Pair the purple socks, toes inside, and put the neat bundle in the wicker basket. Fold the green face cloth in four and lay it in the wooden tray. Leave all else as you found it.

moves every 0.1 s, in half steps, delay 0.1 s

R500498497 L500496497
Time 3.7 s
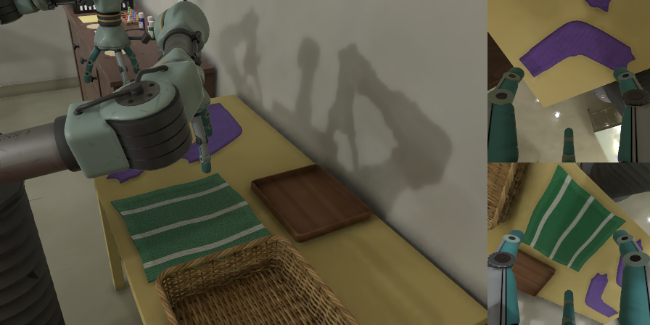C532 R474609434500600500446500584142t500418647i571541647m429541647e471560365 L415611529500600500554500416142t500582647i571459647m429459647e345562530

B502503499
B508511496
R497498500 B516522492
L499504507 B523532488
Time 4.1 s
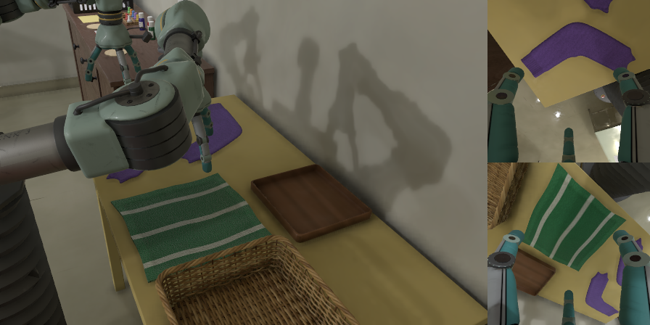C532 R475609436500600501447499585142t500418647i571541647m429541647e471560368 L417610531500600500553500415142t500582647i571459647m429459647e347562535

B530541485
B535548482
B538552481
L497496497 B538553480
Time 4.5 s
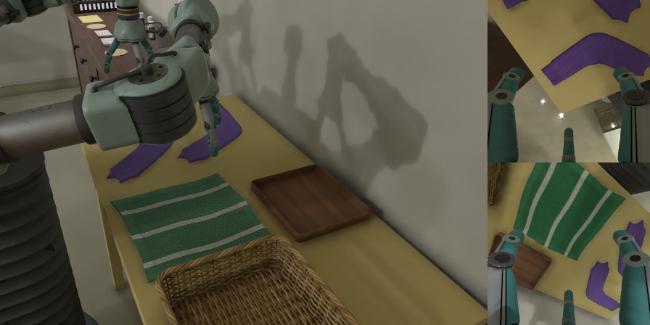C532 R479609455500600500451500587142t500418647i571541647m429541647e472560386 L426611553500600500549500413142t500582647i571459647m429459647e356562558

B538552481
B535548482
B531542484
B525534487
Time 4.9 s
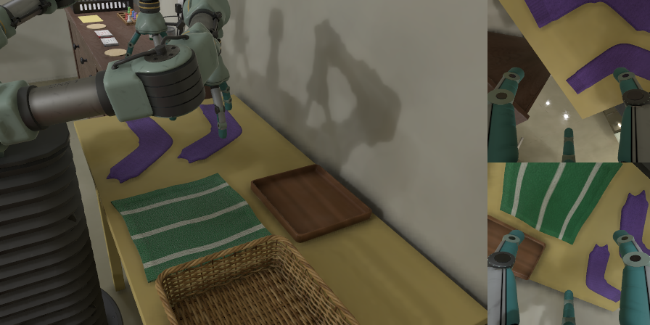C532 R484609474500600499456500590142t500418647i571541647m429541647e473560404 L435611574500600499544500410142t500582647i571459647m429459647e366562582

B518525491
B509513495
hold
R497496492
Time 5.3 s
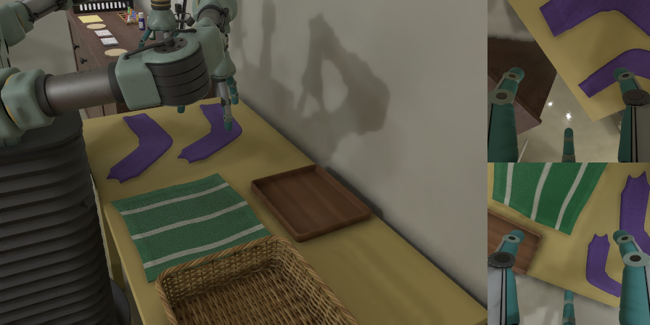C532 R486609479500600500457500591142t500418647i571541647m429541647e474560409 L439611580500600499542500409142t500582647i571459647m429459647e370562590

hold
hold
hold
hold
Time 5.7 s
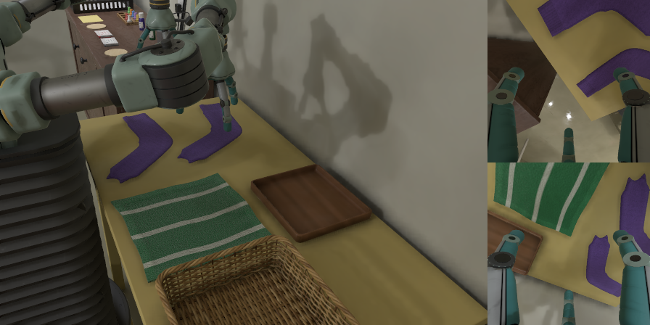C532 R486609478500600500458500591142t500418647i571541647m429541647e474560410 L439611580500600500542500409142t500582647i571459647m429459647e370562589

hold
hold
hold
hold
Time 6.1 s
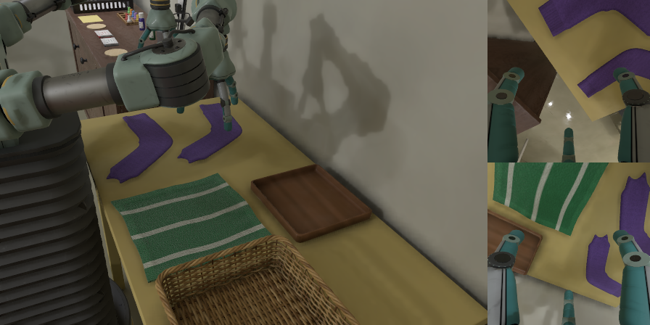C532 R486609478500600500457500591142t500418647i571541647m429541647e474560410 L439611580500600500542500409142t500582647i571459647m429459647e370562590

hold
R493506507500494500500t500504500i497498500m503498500 L506506500500504500500t500496500i496502500m504502500
R485516516500488500500t500512500i490494500m510494500 L514514500500508500500t500488500i489506500m511506500
R475528526500480500500i490494500m510494500 L524526501500514500500t500488500i490506500m510506500
R469536534500474500500t500510499i491495499m509495499 L531534503500518500500t500490500i491506500m509506500
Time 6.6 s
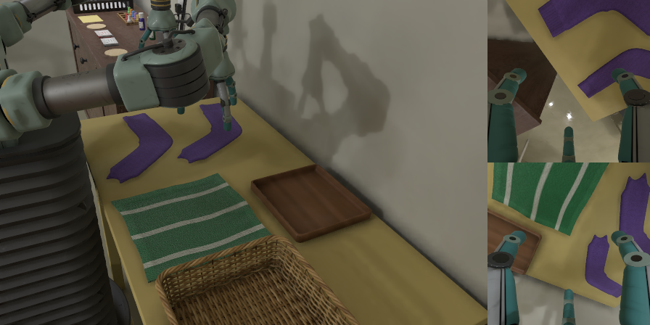C532 R485611480500600500454500589131t500426647i564537647m436537647e474561411 L440612580500600500540500408131t500574647i564463647m436463647e371563589

R465542541500470500500t500506500i491495500m509495500 L538540504500522500500t500494500i491506500m509506500
R462546547500468500500t500505500i490495500m510495500 L541544504501524499500t500495500i490506500m510506500
R459550547500466500500t500505500i490494500m510494500 L542546505501526499500t500495500i490505500m510505500
R459550547501466499500t500506500i490494500m510494500 L542546505501526499500t500494500i490505500m510505500
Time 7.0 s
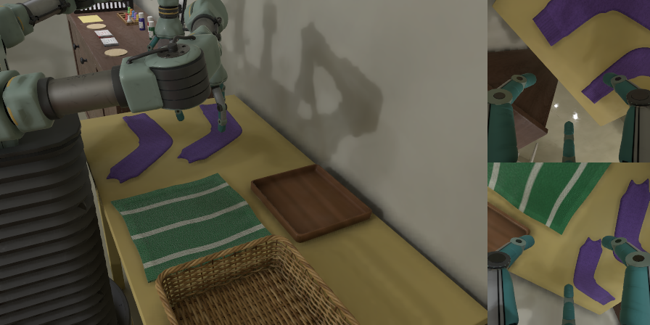C532 R479618487500600499440500580108t500435647i553531647m447531647e474565418 L447619581500600500529500404108t500565647i552470647m448470647e377566587

R458550548500466500500t500508500i490494500m510494500 L542546505500526500500t500493500i490505500m510505500
R459548547503466500500t500508500i490494500m510494500 L544544504500526500500t500492500i490506500m510506500
R461550548501466501500t500509500i490494500m510494500 L544546504500524500500t500491500i490506500m510506500
R461550548501466501500t500509500i490494500m510494500 L544546504501524499500t500491500i490506500m510506500
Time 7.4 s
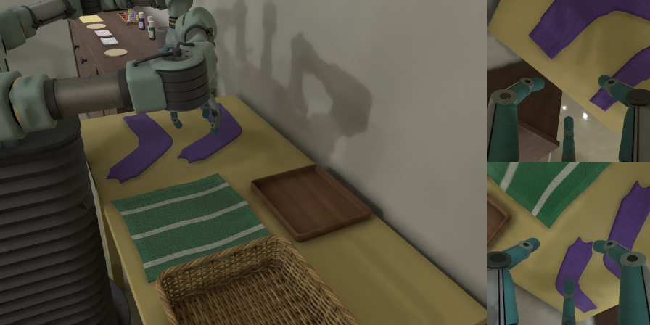C532 R473626495500600500426500568084t500444647i541524647m459524647e473570426 L454627582499600499515500401084t500556647i541476647m459476647e384570584

R461550548500466500500t500509500i489494500m511494500 L542546503501524499500t500491500i489506500m511506500
R458550548500466500500t500510500i489494500m511494500 L544546504501526499500t500490500i489506500m511506500
R459550547501466499500t500512500i494496500m506496500 L542548505501526499500t500488500i494504500m506504500
R461552545501466499500t500512500i495497500m505497500 L541550504501526499500t500488500i495503500m505503500
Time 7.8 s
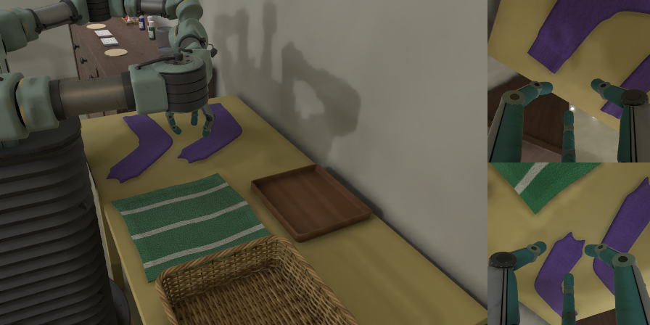C532 R467634503500600499415500552057t500456647i529517647m471517647e471575434 L461635583500600500501500400058t500544647i529483647m471483647e391574580

R465556541501470499500t500512500i497498500m503498500 L537552503501522499500t500487500i497502500m503502500
R469558534500474500500t500502499i496498499m504498499 L531556503500518500500t500497499i495503499m505503499
R476558524500480500500t500508497i487492495m513492495 L523556500500514500500t500491497i486508495m514508495
R485556516t500502499i498499499m502499499 L514556500t500497499i497502499m503502499
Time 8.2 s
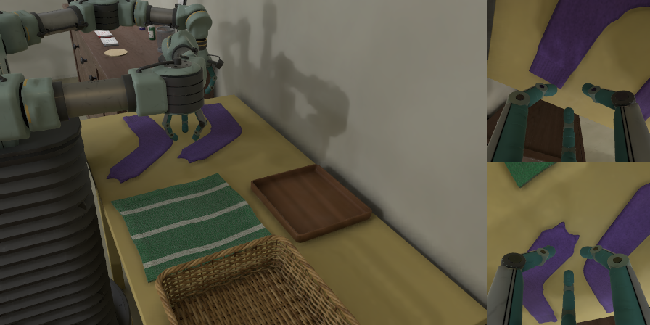C532 R462644510500600499407500538043t500467646i524514646m476514646e469581441 L467644584500600500489500401042t500533647i524486647m476486647e398579575

R490554507501492501500t500509498i492495497m508495497 L507552499t500490498i492505497m508505497
R496552501t500499501i506504502m494504502 L503548497501502499500t500500501i507496502m493496502
R497544500t500500501i500500501m500500501 L500542497
R497536497501500499500t500499502i506504502m494504502 L499534496
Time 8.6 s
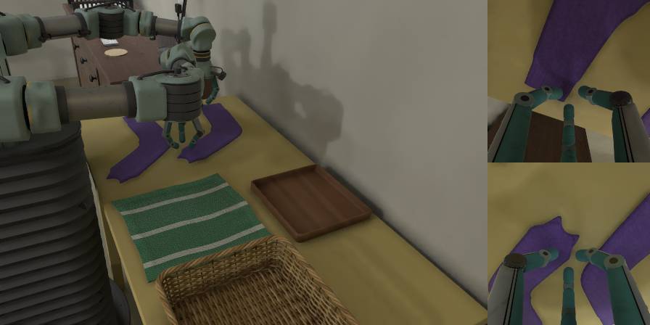C532 R461653512499600500406500533033t500472645i520511645m480511645e468586442 L469653584500600500486500401031t500526645i519489645m481489645e399584573

R499522499 L497522497t500501501
hold
R497510497
Rt500499501 Li502499502
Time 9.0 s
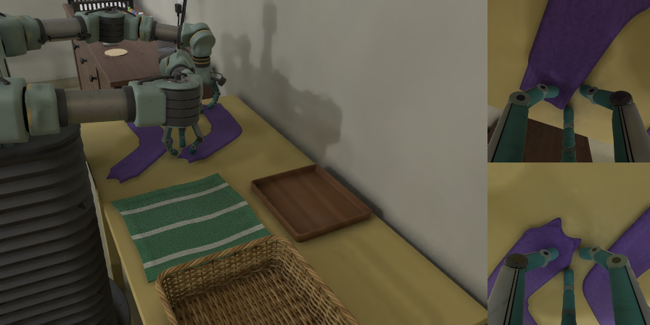C532 R461655512501600500406501534038t500473646i523514646m476514646e468588443 L469655584501600500486500401039t500528646i523486645m476486646e399586573

Li503499502m499500501
hold
Ri501500501
Rt500503501i497498501m503498501 Lt500495500i498502501m504502500
hold
Rt500499500i496498500m504498500 Lt500495500i497502501
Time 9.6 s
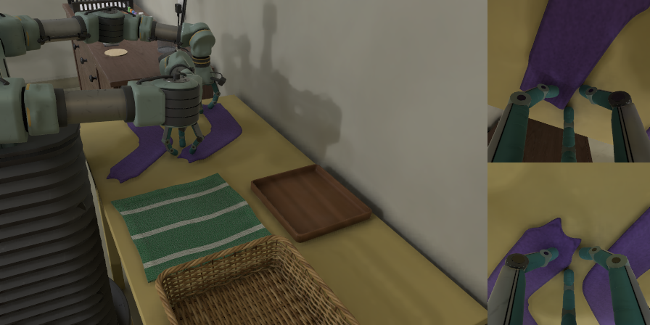C532 R461655512501600500406501533036t500474646i522513647m478513647e468587443 L469655584501600500486500401034t500525647i522488646m478487646e400586573

Ri495497500m505497500 Lt500495500i497502501m504502500
Rm505497500 Lt500495500i497502501m504502500
Rt500498501i496498500 Lt500495500i497502501m504502500
Ri496498500m505497500 Lt500495500i497502501m504502500
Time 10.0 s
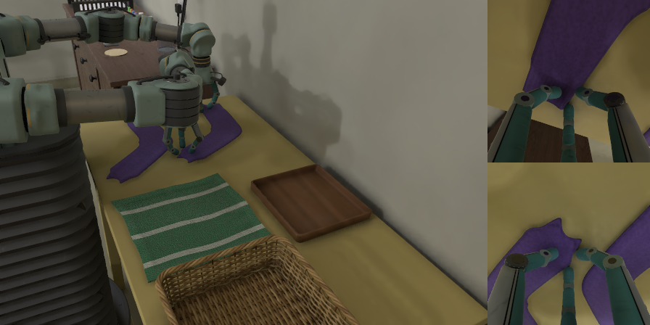C532 R461655512501600501406500533030t500473646i519510647m481511647e468588443 L469655584501600500486500401024t500519647i518490646m482490646e400586573

Rt500498501i496498500m505497500 Lt500495500i497502501m504502500
Ri496498500m505497500 Lt500495500i497502501m504502500
Ri496498500m505497500 Lt500495500i497502501m504503500
Ri496498500m505497500 Lt500495500i497502501m504503500
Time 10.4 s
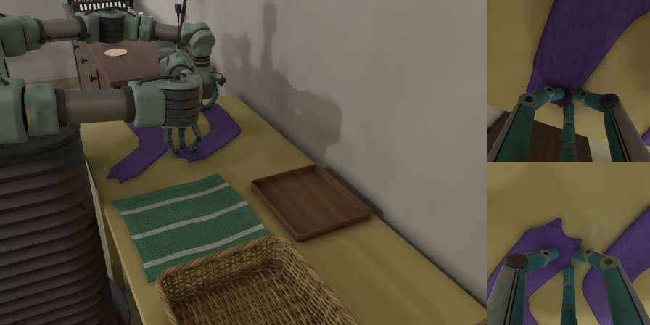C532 R461655512501600501406501533024t500473646i514508646m486508647e468588443 L469655584501600500486500401014t500514647i514492646m487492646e400586573

Ri496498500m505497500 Lt500495500i497502501m504503500
Ri496498500m505497500 Lt500495500i497502501m504502500
Ri496498500m505498500 Lt500495500i497502501m505502500
Ri496498500m504498500 Lt500495500i496502501m505503500
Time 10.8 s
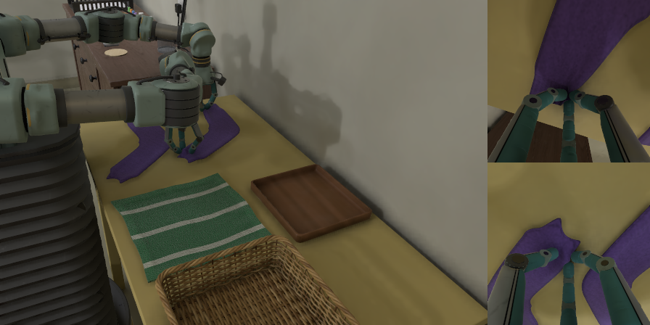C532 R461655512501600501406501533016t500473646i510506646m491505647e468588443 L469655584501600500486500401005t500509647i510495646m490495647e400586573

Ri496498500m504498500 Lt500494500i501499501m505503500
Ri496498500m504497500 Lt500494499i501498500m506503499
Ri496498500m504497500 Li498500500m503502499
Ri495497500m505497500 Lt500489494i486507494m513508492
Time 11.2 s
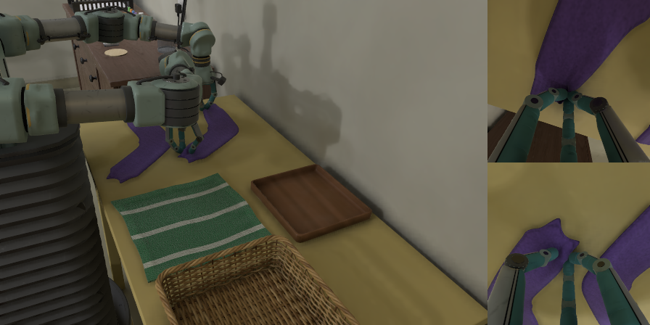C532 R460655512501600501406501533012t500473646i508504647m494503647e468588443 L469655584501600500486500401002t500506648i511495647m492495648e400586573

Rm506497500 Lt500482488i477512485m522514483
Ri494497499 Lt500477484i472515479m529517477
Rt500501500i495499498m504499498
Rt500510497i485493491m514493491 Lm528516478
Rt500518493i476488482m524488481
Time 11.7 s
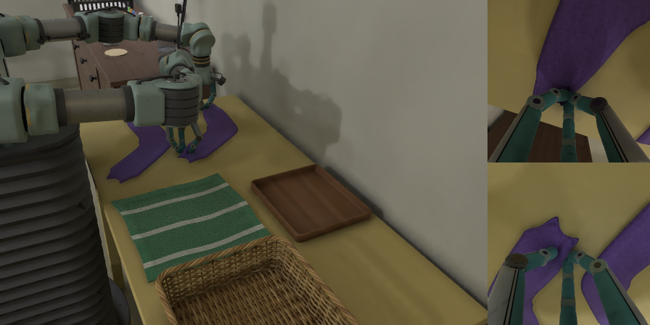C532 R460655513500600501406500533011t500472646i507502648m496501648e468588443 L469655584501600500486500401000t500504647i508498646m493496647e400586573

Rt500521490i471485476m529485475
Rt500514493i471488478m529488477
R503498492 L496498493
R501482487 L491482489
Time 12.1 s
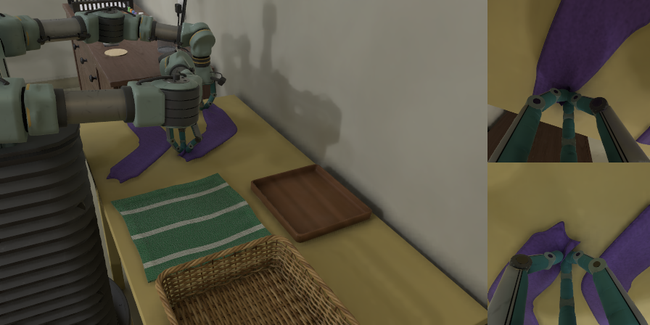C532 R460655512500600501406500533004t500481643i506498646m497497646e468588443 L469655584501600500486500401000t500504647i508497646m493496647e400586573

R497460483 L487460482t500479486
R494438480i471489478 L483436477
R491430480 L480428477
R493440482 L480438480
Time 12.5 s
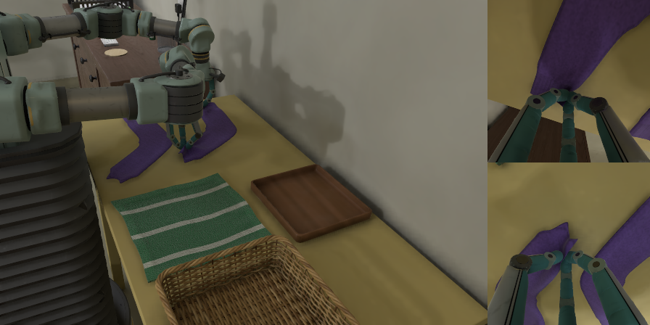C532 R460648510500600500406500533004t500481643i506498646m497497646e469583440 L467648581500600500486500401000t500504647i508498646m494496647e396581576

R496458487 L487458487
hold
hold
hold
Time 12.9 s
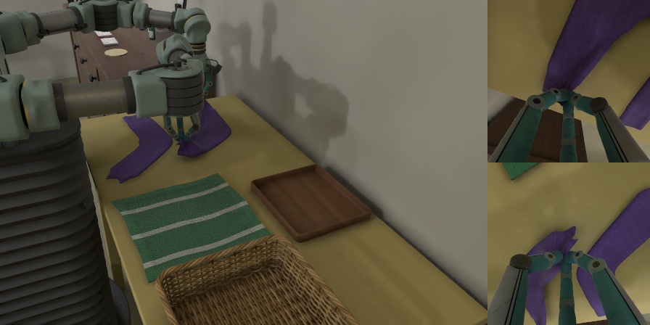C532 R460644509500600500406500533004t500481643i506498646m497497646e470580439 L466643580500600500486500401000t500504647i508498646m494496647e395578577

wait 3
L497496497
R499496496 L497494494
hold
L497494494
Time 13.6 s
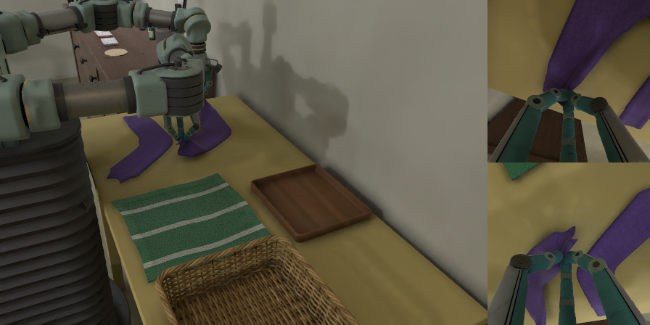C532 R460643509500600500406500533004t500481643i506498646m497497646e470579439 L466643580500600500486500401000t500504647i508498646m494496647e395578577

R499496496
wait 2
R497476486500496500500 L489476483500496500500
R493454473500492500500 L477454469500492500500
R491424458500488500500 L463424449500486500500e470468519
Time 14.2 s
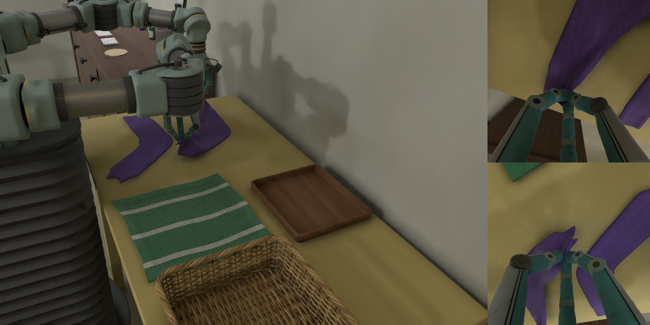C532 R459642508500600500405500533004t500481643i506498646m497497646e470578438 L465642579500600500487500401000t500504647i508498646m494496647e393576578

R488404446500484500500 L453404437500484500500
R488390438500482500500 L447390428500482500500
R487388434500480500500 L444388425500480500500
R481396434500480500500 L439396425500480500500
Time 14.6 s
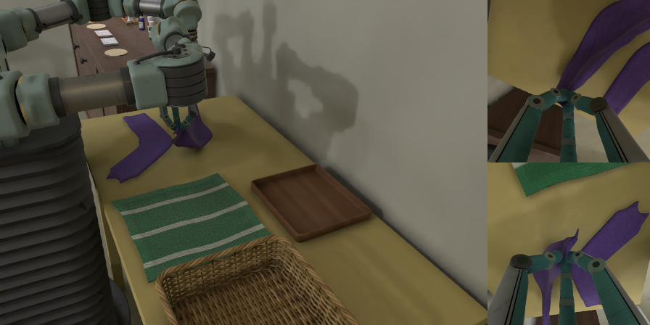C532 R458627500500600500403500524004t500481643i506498646m496497646e472566429 L458627570501600500496500400000t500504647i508498646m494496647e387568582

R474414435499480501500 L432414427499480501500
R459466448499484501500 L428466442499484501500
R446520461 L426520461
R438562475 L429562478
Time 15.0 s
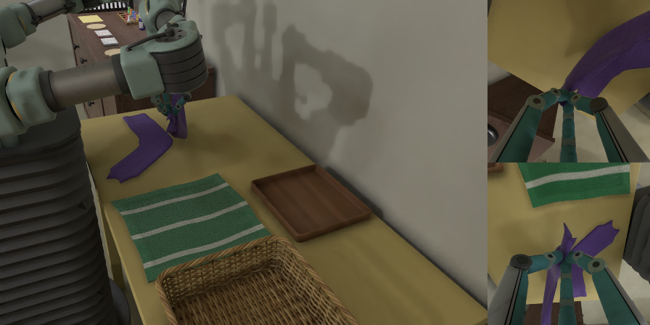C532 R453616490500600500401500514004t500481643i506498646m496497646e472561423 L447616559501600500506500400000t500504647i508498646m494496647e380564585

R433578485 L431578488
R432578489 L431578490
R431574488e500570528 L429574492
R429570486e500570525 L429570492
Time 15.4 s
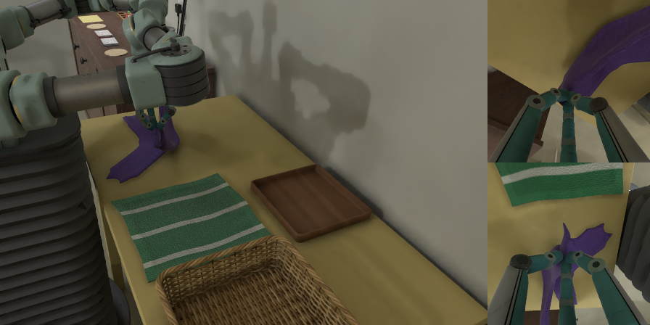C532 R443628488500600500401500513004t500481643i506498646m496497646e473570426 L436628558500600500507500400000t500504647i508498646m494496647e372572590

R429570486e497568528 L429570492
R429570486 L429568492
R431570488 L429568492
R429568486 L429568492
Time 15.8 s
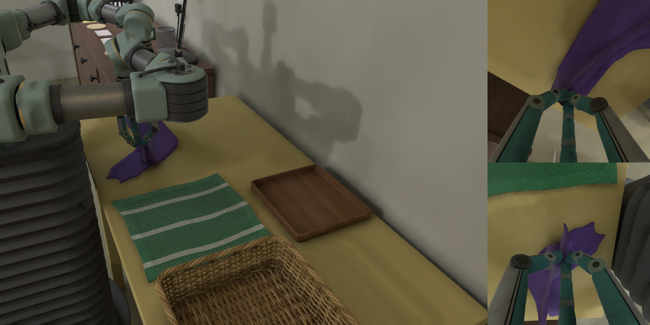C532 R432640487500600500401500513004t500481643i506498646m496497646e472581431 L425640557500600500507500400000t500504647i508498646m494496647e363579593

R432566486 L432566492
R439560488 L438560492
R449548489 L449548492
R467530493 L466530495
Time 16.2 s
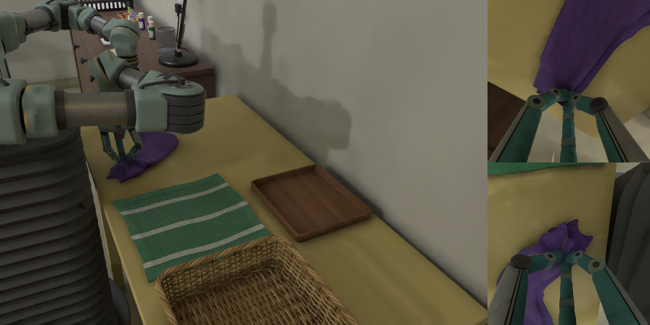C532 R421650485500600500401500513004t500481643i506498646m496497646e470590436 L414650556500600500507500400000t500504647i508498646m494496647e355585595

R482514496
hold
hold
hold
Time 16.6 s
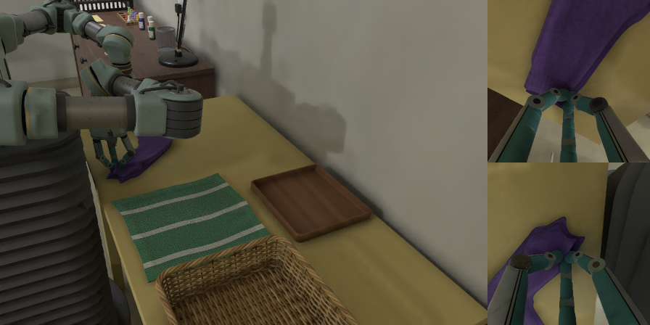C532 R418653485500600500401500513004t500481643i506498646m496497646e469592438 L411653556500600500507500400000t500504647i508498646m494496647e353586595

R500492497i472488479m528488478 L500490497i474513480m527516478
R500484497500498500500t500509497i482494487m517494486 L500482497t500489491i482508487m518511486
R501472496500490500500t500499501i503505497m496506497 L500472500500496500500t500508498i500498497m499500496
R501466493500480500500t500492503i517514500m480515500 L500466503500492500500t500520501i513490501m486492500
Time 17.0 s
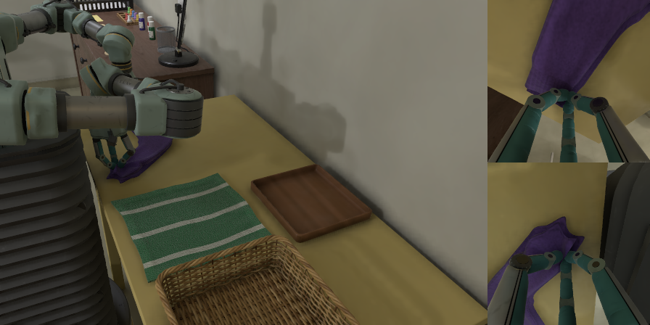C532 R418652485500600500401500512004t500481644i507499646m495498645e470590438 L411652556500600500507500400000t500506645i509498645m493496646e353585595

R503468492500468500500t500490503i520515501m478517501 L500468506501486501500t500516501i515488502m483490501
R503476489500458500500i516513502m482514502 L501476510501484501500t500515501m485491502
R504486487500452500500i507506501m493506501 L501486510501482499500i506496501m493496501
R506492486500450500500 L503490511501480499500t500504500m498499500
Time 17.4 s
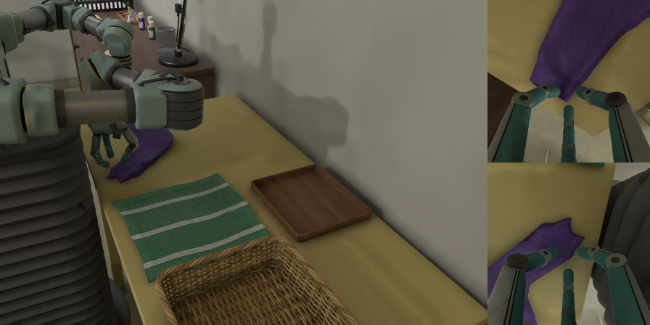C532 R419648484500600500400500492040t500472647i524514646m475514646e470585437 L412648558500600500515500401035t500525646i522487647m477487647e353583596

R506494486500450500500 L501494510500480500500
R506496486500450500500t500501500 L500494511500480500500
R506496486500450500500 L500496511500480500500
R504498487500450500500 L501496513500480500500
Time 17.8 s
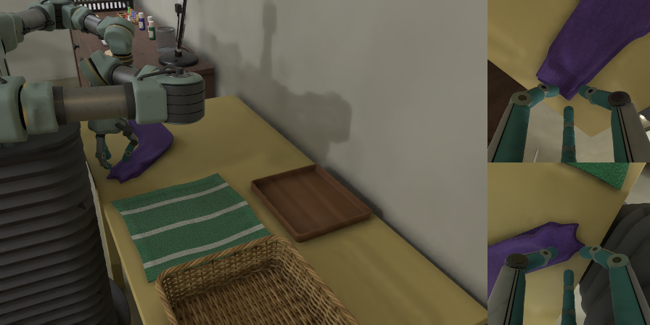C532 R420647482500600499406500465040t500472647i525514647m476514647e471581435 L412647560500600500526500403036t500526646i523487647m477487647e352583596

R504498487500448500500 L503498511500480500500
R504498487500448500500 L503498511500480500500
R504498484501448501500 L501498510500480500500
R504498484501450501500 L501498510500480500500
